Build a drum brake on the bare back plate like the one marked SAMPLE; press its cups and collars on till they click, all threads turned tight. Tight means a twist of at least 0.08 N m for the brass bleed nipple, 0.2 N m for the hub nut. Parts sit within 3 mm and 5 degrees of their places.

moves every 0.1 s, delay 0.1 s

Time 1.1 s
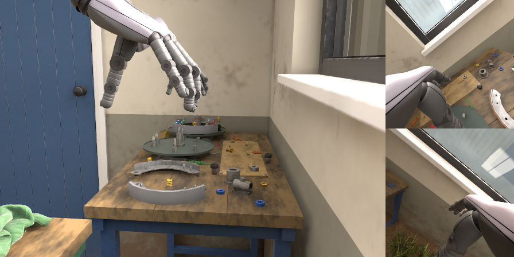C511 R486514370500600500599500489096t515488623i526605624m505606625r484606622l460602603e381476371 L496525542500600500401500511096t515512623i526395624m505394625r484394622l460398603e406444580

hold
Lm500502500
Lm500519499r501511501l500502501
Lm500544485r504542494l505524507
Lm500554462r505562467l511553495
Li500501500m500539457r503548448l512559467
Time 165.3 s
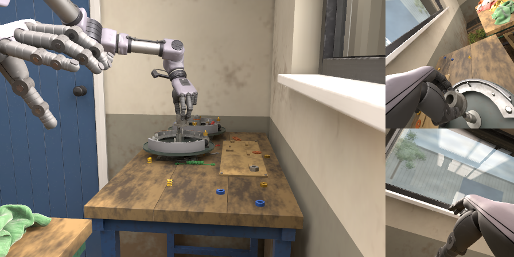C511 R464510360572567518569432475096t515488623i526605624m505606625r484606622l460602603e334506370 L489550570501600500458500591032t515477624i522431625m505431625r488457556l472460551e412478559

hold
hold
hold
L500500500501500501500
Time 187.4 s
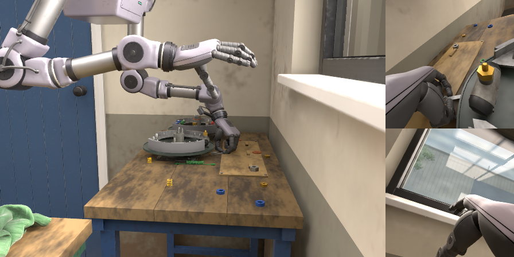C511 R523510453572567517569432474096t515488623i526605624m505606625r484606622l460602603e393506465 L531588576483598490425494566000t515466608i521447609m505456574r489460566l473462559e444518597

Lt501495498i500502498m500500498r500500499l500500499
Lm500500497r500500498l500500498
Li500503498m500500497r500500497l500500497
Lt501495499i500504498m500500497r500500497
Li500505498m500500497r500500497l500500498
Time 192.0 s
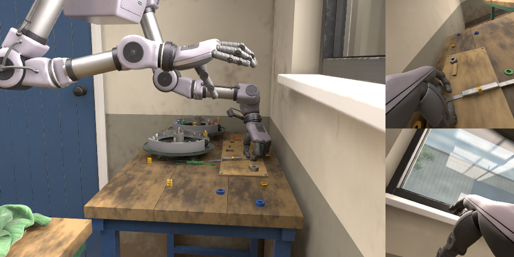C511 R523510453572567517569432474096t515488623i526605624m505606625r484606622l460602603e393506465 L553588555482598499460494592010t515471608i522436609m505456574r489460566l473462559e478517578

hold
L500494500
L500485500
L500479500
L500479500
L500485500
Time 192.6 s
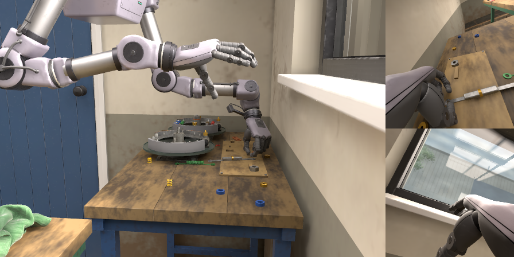C511 R523510453572567517569432474096t515488623i526605624m505606625r484606622l460602603e393506465 L553582555482598499460494592010t515471608i522436609m505456574r489460566l473462559e476517578

hold
L500499500
hold
hold
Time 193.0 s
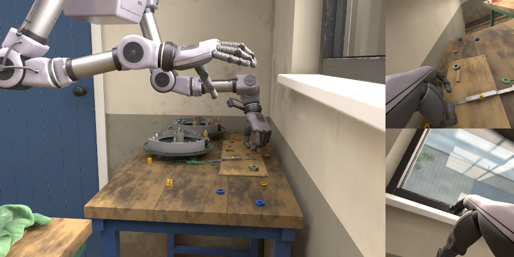C511 R523510453572567517569432474096t515488623i526605624m505606625r484606622l460602603e393506465 L553579555482598499460494592010t515471608i522436609m505456574r489460566l473462559e476517578

Lt500501503i500498504m500500502
Lt500509510i501487512m500498515
Lt500524516i502472516m500486536
Lt500534511i503468510m500455545
Lt500530504i502476502m500443532
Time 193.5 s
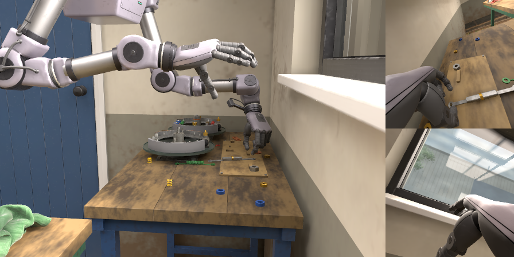C511 R523510453572567517569432474096t515488623i526605624m505606625r484606622l460602603e393506465 L553579555482598499460494592042t515488623i524413625m505449604r489460566l473462559e476517578

Lm500457512
Li501494499m500478501
Lm500492499
hold
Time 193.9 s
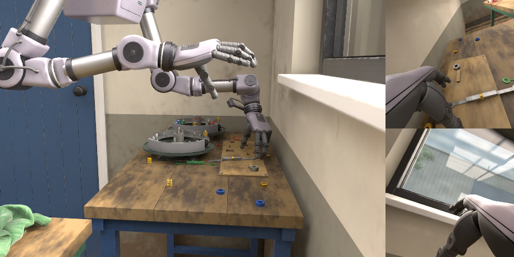C511 R523510453572567517569432474096t515488623i526605624m505606625r484606622l460602603e393506465 L553579555482598499460494592096t515511623i526395625m505395626r489460566l473462559e476517578

hold
hold
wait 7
L495492514500505497500t500492502i500503501m500503500
L489484528499510494500t500489501i499506500m500506500
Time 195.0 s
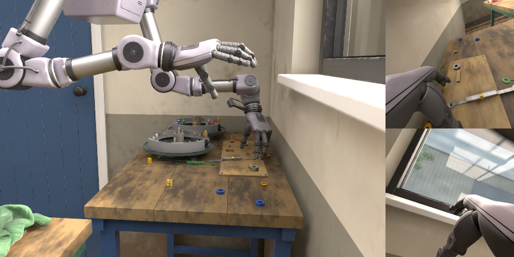C511 R523510453572567517569432474096t515488623i526605624m505606625r484606622l460602603e393506465 L553579555482598499461494592096t515511623i526396625m505394625r489460566l473462559e475518579

L484480538499513492500t500487501i499509500m500509500
L484480539499514492500t500489500i499509499m500510500
L485482538499516492500t500489500i499509500m500510500
L487487535499516493500t500489500i499509500m500510500
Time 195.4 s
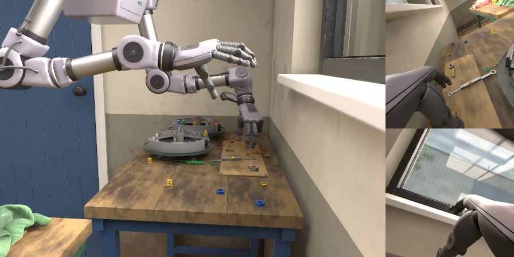C511 R523510453572567517569432474096t515488623i526605624m505606625r484606622l460602603e393506465 L547570570494600500478498598075t515496624i525408625m505405625r489460566l473462559e467518595

L491493522500510496500t500489500i499510500m500511500
L496498508500504499500t500489500i499510500m500511500
Lt500490500i499511500m500511500
Lt500491500i499511500m500511500
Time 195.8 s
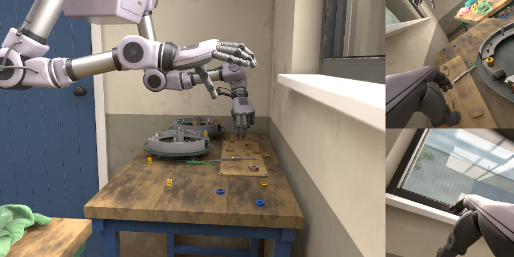C511 R523510453572567517569432474096t515488623i526605624m505606625r484606622l460602603e393506465 L544568577499600500491499600047t515482624i523421625m505419625r489460566l473462559e466517602

Lt500492500i499511500m500511500
Lt500498500i500505500m500510500
Lt500497500i500504500m500505500
Lt500497499m500501499
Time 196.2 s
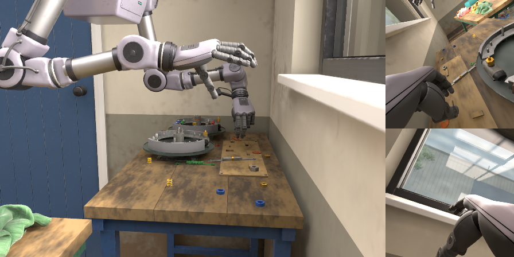C511 R523510453572567517569432474096t515488623i526605624m505606625r484606622l460602603e393506465 L544568577499600500490499600028t515474624i522432625m505431625r489460566l473462559e466517602

Lt500501500i500501500m500501500 B500497500
Lt500498500i500502500m500501500 B501486501
Lt502484496i499509498m500508498r500500499l500500499 B502470502
Lt500499500i500501500m500501500r500500501l500500501 B503456504
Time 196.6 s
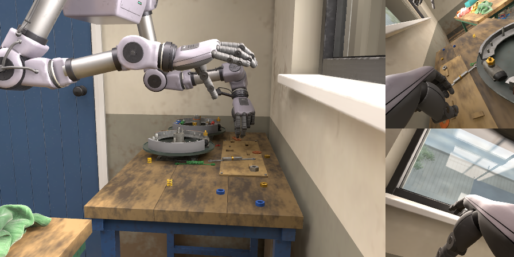C511 R523510452572567517569432474096t515488623i526605624m505606625r484606622l460602603e393506463 L544568576499600501490499600025t515473624i522434625m505433625r489460566l473462559e466517600

Lr500500501l500500501 B503450504
B503452504
Li500498500 B502461503
B501478502
